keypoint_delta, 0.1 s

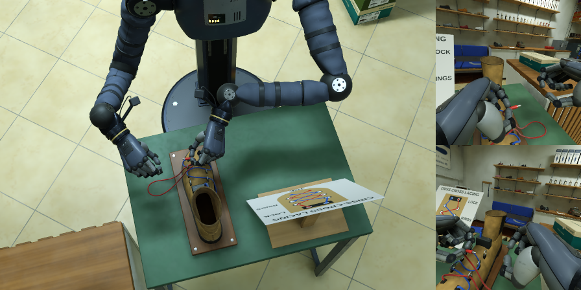R -173 1434 557, 64 74 -21, 23 -45 -86, 5, tips 17 33 106, 18 62 108, 6 44 74, -10 40 66, -22 40 59. L -89 1454 588, -65 67 -36, -23 27 93, 0, tips 17 -36 107, 19 -53 108, 7 -45 64, -10 -43 57, -22 -41 52. Base. Camera 1589, -1 92 40, 100 1 0

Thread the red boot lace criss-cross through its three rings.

R530508499491507515493508505t500500500i500500500m500500500r500500500l500500500 L548517509494492496494490497t501494497i502506497m500500499r500500499l501500501 B500500500
